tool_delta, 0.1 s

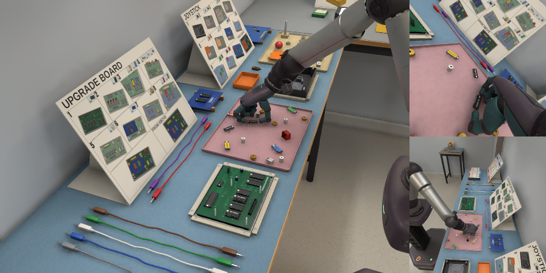R 134 690 1054, 0 100 0, -100 0 6, 25, tips 16 20 106, 16 75 108, 6 44 74, -10 40 66, -21 39 60. Base. Camera 693, -2 57 82, 100 3 0

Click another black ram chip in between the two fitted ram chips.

R500500500500500500497t501504500i501495500m500500500r500500499l500500500 B500500500
